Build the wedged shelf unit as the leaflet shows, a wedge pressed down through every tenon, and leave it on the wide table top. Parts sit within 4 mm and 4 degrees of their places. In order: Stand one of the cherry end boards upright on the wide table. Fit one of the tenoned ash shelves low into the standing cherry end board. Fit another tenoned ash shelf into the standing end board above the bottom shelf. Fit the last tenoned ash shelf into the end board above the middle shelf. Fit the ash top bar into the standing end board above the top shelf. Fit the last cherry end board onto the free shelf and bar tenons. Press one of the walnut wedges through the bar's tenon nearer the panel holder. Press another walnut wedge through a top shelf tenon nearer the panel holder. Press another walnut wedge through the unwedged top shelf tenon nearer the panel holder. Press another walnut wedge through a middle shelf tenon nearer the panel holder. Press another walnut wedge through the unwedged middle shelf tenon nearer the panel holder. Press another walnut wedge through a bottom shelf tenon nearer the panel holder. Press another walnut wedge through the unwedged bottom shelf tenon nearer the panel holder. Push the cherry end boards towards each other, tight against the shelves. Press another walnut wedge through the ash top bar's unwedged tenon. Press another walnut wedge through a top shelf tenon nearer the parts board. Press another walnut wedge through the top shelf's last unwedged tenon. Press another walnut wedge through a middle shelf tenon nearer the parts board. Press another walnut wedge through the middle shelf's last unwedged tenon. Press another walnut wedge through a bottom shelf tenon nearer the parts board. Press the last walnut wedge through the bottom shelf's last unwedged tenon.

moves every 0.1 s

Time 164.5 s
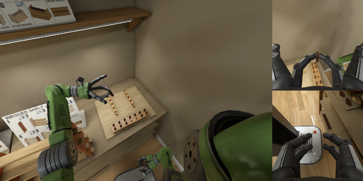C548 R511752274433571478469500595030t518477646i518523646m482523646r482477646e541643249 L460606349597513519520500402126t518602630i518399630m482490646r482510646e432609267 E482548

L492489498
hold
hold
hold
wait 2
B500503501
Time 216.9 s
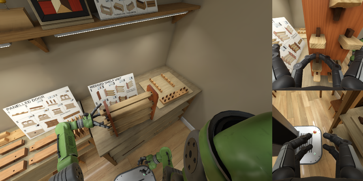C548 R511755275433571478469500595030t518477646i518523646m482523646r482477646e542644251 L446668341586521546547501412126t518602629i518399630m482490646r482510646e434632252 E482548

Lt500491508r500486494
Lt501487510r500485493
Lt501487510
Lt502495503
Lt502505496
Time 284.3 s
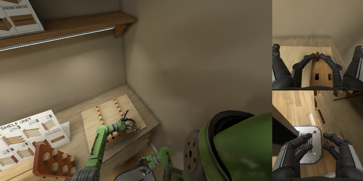C548 R511754275433571478469500595030t518477646i518523646m482523646r482477646e542643252 L496700347583531546549500413126t518602630i518399630m482487647r482513647e448642251 E482548

hold
hold
Lm500514495r500486494
Lm500514494r500485493
hold
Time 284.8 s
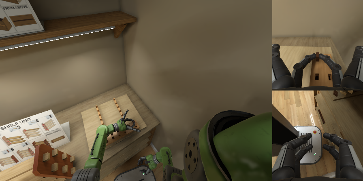C548 R511754275433571478469500595030t518477646i518523646m482523646r482477646e542643252 L496700347583531546549500413126t518602630i518399630m482490646r482510646e448642251 E482548

hold
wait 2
L500496499
L499490499500500499500
L498480498
L495470496
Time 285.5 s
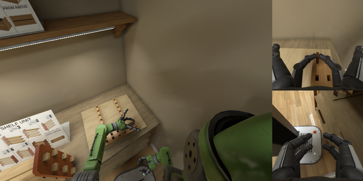C548 R511754274433571478469500595030t518477646i518523646m482523646r482477646e542643252 L495694346583531546549500413126t518602630i518399630m482490646r482510646e448642248 E482548

L488458491500502499500
L481447486501503498500
L475440483501504498500
L473436481501504498500
L472435481501505498500
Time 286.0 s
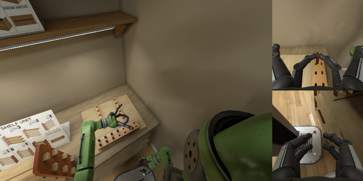C548 R511754275433571478469500595030t518477646i518523646m482523646r482477646e542643252 L485667339586529543545500411126t518602630i518399630m482490646r482510646e448640238 E482548

L472435481501505498500
L472435481501505498500
L472434481501505498500
L472435481501505498500
L472435481500506498500
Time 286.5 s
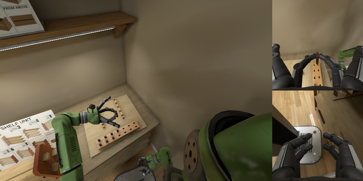C548 R511754275433571478469500595030t518477646i518523646m482523646r482477646e542643252 L468629328590526536538500407126t518602630i518399630m482490646r482510646e445633238 E482548

L473437482500506498500
L475442483501505499500
L481456487501503499500
L488472492501502499500
L495486496500502499500
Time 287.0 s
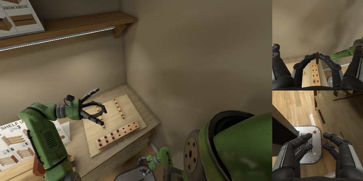C548 R511754275433571478469500595030t518477646i518523646m482523646r482477646e542643252 L458607321592524532533500405126t518602630i518399630m482490646r482510646e439625244 E482548

L499495498
hold
hold
B500501500
B499505501
B498511502
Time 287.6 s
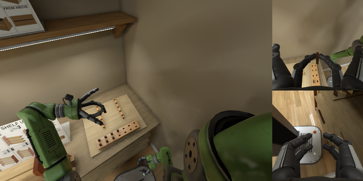C548 R511754274433571478469500595030t518477646i518523646m482523646r482477646e541643251 L458606321592524530532499405126t518602630i518399630m482490646r482510646e438624244 E482548

B496517502
B495523503
B494528504
B493533505
B491538505
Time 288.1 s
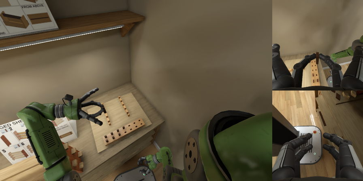C548 R511754274433571478469500595030t518477646i518523646m482523646r482477646e539643251 L458606321592524531532499405126t518602630i518399630m482490646r482510646e436624243 E482548

B490543506
B490546506
B489550507
B488554508
B487558508
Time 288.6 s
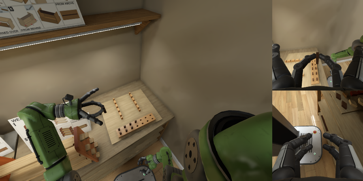C548 R511754274433571478469500595030t518477646i518523646m482523646r482477646e541643251 L458606321592524530532499405126t518602630i518399630m482490646r482510646e438624244 E482548

B487560508
B486563509
B486564509
B486565509
B485566509
